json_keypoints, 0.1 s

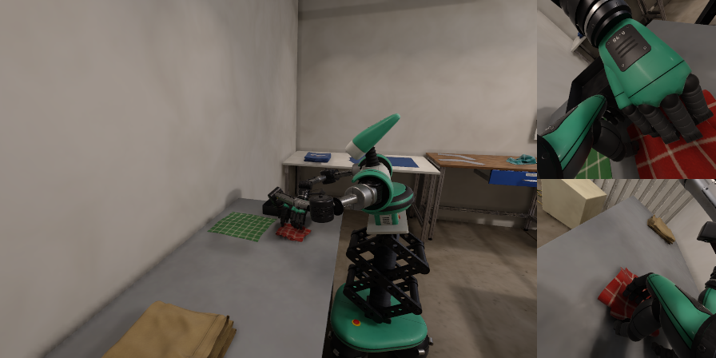R 401 181 33, 0 4 -100, 1 100 4, 48, tips 15 15 124, 21 78 125, 4 79 125, -13 79 122, -27 81 109. L 501 180 30, 0 3 -100, -4 100 3, 45, tips 15 -17 124, 21 -76 125, 4 -77 125, -13 -78 121, -27 -79 110. Base. Camera 42 1440 681, 38 -88 -29, -92 -40 -1
{"right": {"points": [402.0, 176.9, 152.4, 401.1, 147.3, 31.3, 401.8, 215.4, 33.8], "thumb": [15.1, 15.4, 124.1], "index": [21.5, 78.3, 125.1], "middle": [3.8, 78.7, 125.2], "ring": [-13.0, 79.2, 121.6], "little": [-27.4, 81.1, 109.1]}, "left": {"points": [501.0, 176.9, 149.9, 499.5, 212.7, 30.9, 502.1, 147.7, 29.1], "thumb": [15.0, -16.7, 124.3], "index": [20.9, -76.5, 125.3], "middle": [4.0, -77.1, 125.1], "ring": [-12.6, -77.7, 121.4], "little": [-27.2, -79.0, 109.6]}, "base": [0.0, 0.0, 0.000]}

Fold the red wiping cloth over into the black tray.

{"right": {"points": [402.1, 176.6, 147.3, 401.2, 147.4, 26.0, 401.9, 215.6, 28.8], "thumb": [15.2, 15.2, 124.1], "index": [21.4, 78.5, 125.1], "middle": [3.8, 78.4, 125.2], "ring": [-12.9, 79.4, 121.7], "little": [-27.3, 80.9, 109.1]}, "left": {"points": [501.4, 177.0, 145.1, 499.9, 212.9, 26.0, 502.5, 147.8, 24.2], "thumb": [15.1, -16.6, 124.3], "index": [21.0, -76.6, 125.3], "middle": [4.0, -77.0, 125.1], "ring": [-12.6, -77.5, 121.4], "little": [-27.1, -78.8, 109.6]}, "base": [0.2, -0.2, 0.000]}
